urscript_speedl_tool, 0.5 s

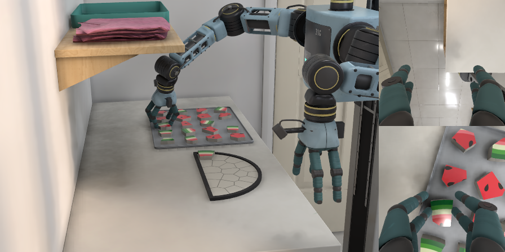R -111 574 1780, -14 94 31, 91 0 42, 48, tips 19 -32 131, 19 32 131, -19 26 134, -19 -27 134. L 244 440 945, 0 100 0, -12 0 99, 112, tips 19 66 131, 19 -66 131, -19 -66 131, -19 66 131. Base. Camera 602, -1 32 95, 100 2 0

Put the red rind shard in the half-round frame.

speedl(in_tool([-0.022, -0.006, -0.092, 0.08, 0.00, -0.24]), a=5) # right
rq_move(145) # right
set_thumb([0.000, 0.000, 0.000]) # right
set_index([0.000, 0.000, 0.000]) # right
set_middle([0.000, 0.000, 0.000]) # right
set_ring([0.000, 0.000, 0.000]) # right
speedl(in_tool([0.000, 0.000, 0.000, 0.00, 0.00, 0.00]), a=5) # left
rq_move(0) # left
set_thumb([0.000, 0.000, 0.000]) # left
set_index([0.000, 0.000, 0.000]) # left
set_middle([0.000, 0.000, 0.000]) # left
set_ring([0.000, 0.000, 0.000]) # left
set_base([0.000, 0.000, 0.000])
